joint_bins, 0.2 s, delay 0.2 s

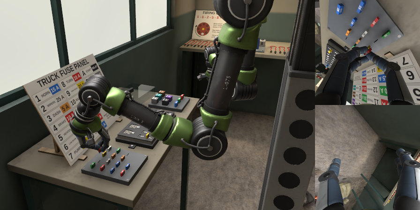R joints 57 -6 114 -6 -109 -9, 300 -580 2, 34 -52 -78, 55 -57 61, 126, tips 0 -75 146, 12 74 147, -12 74 147. L joints 18 2 118 8 -92 -153, 476 275 70, -5 -42 -90, 80 52 -29, 0, tips 0 6 144, 12 -7 147, -12 -2 144. Torso joints 608. Base. Camera 12 938 572, 33 -85 -41, -93 -36 0

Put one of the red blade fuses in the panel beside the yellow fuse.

128 128 128 128 128 128 255 128 128 128 128 128 128 128 128 128 105 119 138 116 120 150 0 128 128 128 128 128 128 128 128 128 128 128 128 128
